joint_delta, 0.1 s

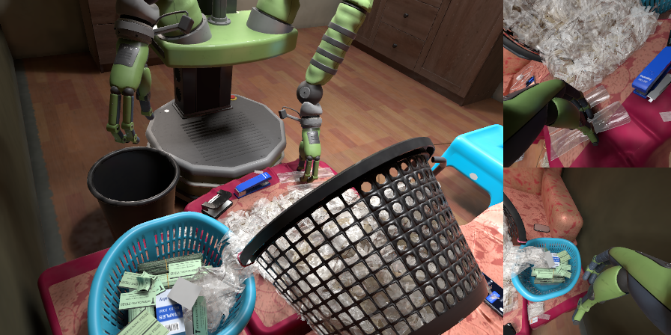R joints 36 21 23 107 103 -39 -100, 610 -479 761, -5 5 -100, 72 -69 -8, 62, tips 15 2 145, 23 79 144, 6 79 144. L joints -11 70 2 108 -146 33 138, 575 10 436, -7 2 -100, -97 24 7, 29, tips 15 -19 147, 23 -63 144, 6 -63 144. Torso joints 254. Camera 1186 -609 1150, -63 43 -64, 50 86 10

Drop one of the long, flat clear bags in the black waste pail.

R500500500500500500500499t500500500i500500500m500500500 L500500499501501498499493t500495500i500504500m500505500
